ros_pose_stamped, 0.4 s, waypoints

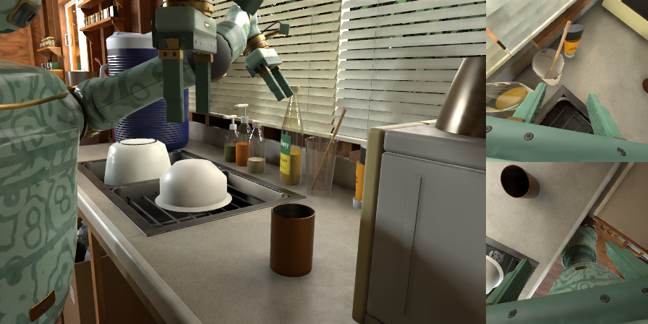R 412 13 273, 0 0 -100, 0 -100 0, 110. L 506 485 270, 56 -9 -82, -24 -97 -6, 60. Camera 571 -477 320, -17 96 -23, 98 18 1
right_pose: {position: {x: 0.4120, y: 0.0134, z: 0.2728}, orientation: {x: -1.000, y: 0.000, z: 0.001, w: 0.000}}
right_gripper: {position: 0.1100}
left_pose: {position: {x: 0.5055, y: 0.4846, z: 0.2696}, orientation: {x: 0.946, y: -0.126, z: 0.299, w: 0.008}}
left_gripper: {position: 0.0600}

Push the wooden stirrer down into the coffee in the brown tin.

right_pose: {position: {x: 0.4116, y: 0.0132, z: 0.2729}, orientation: {x: -1.000, y: 0.000, z: 0.000, w: 0.000}}
left_pose: {position: {x: 0.5689, y: 0.4857, z: 0.2551}, orientation: {x: 0.889, y: -0.175, z: 0.423, w: 0.008}}
